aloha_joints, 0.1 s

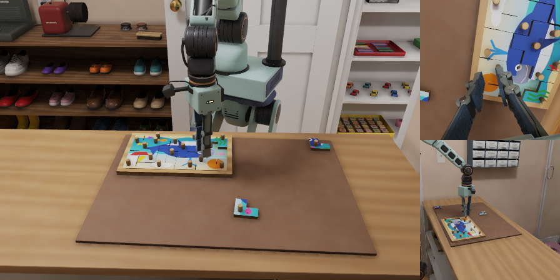R joints -7 28 11 104 -6 48 62, 493 130 80, 1 0 -100, -65 -76 -1, 24. Torso joints 308. Base. Camera 1217 507 618, -76 -37 -54, -44 90 0
[-0.124, 0.483, 0.187, 1.822, -0.113, 0.840, 1.076, 0.17, 0.308, 0.000, 0.000, 0.000]

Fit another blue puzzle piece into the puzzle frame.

[-0.192, 0.565, 0.183, 1.667, -0.121, 0.914, 1.142, 0.17, 0.308, 0.000, 0.000, 0.000]
